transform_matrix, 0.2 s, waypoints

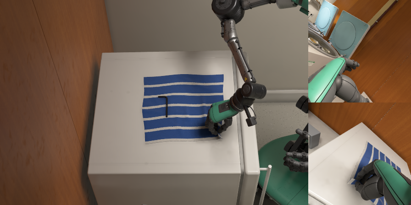R 460 -220 20, 0 1 -100, 74 -67 -1, 0, tips 16 45 120, 21 58 124, 4 57 123, -12 56 122, -28 58 109. L 451 53 232, 34 -94 2, -90 -34 -27, 96, tips 15 12 123, 21 -106 124, 4 -106 125, -13 -107 122, -28 -104 102. Camera 1227 398 1518, -37 -47 -80, -73 68 -6
right matrix: 0.671 0.741 0.005 0.460 0.741 -0.671 0.013 -0.220 0.013 -0.005 -1.000 0.020; gripper: 0.000; thumb: 0.016 0.045 0.120; index: 0.021 0.058 0.124; middle: 0.004 0.057 0.123; ring: -0.012 0.056 0.122; little: -0.028 0.058 0.109
left matrix: -0.258 -0.903 0.343 0.451 -0.072 -0.336 -0.939 0.053 0.964 -0.267 0.021 0.232; gripper: 0.096; thumb: 0.015 0.012 0.123; index: 0.021 -0.106 0.124; middle: 0.004 -0.106 0.125; ring: -0.013 -0.107 0.122; little: -0.028 -0.104 0.102

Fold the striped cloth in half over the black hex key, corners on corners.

right matrix: 0.671 0.740 0.041 0.475 0.742 -0.670 -0.024 -0.234 0.010 0.047 -0.999 0.050; thumb: 0.017 0.053 0.117; index: 0.021 0.050 0.122; middle: 0.004 0.055 0.123; ring: -0.012 0.055 0.122
left matrix: -0.258 -0.903 0.343 0.450 -0.072 -0.336 -0.939 0.053 0.963 -0.267 0.022 0.232
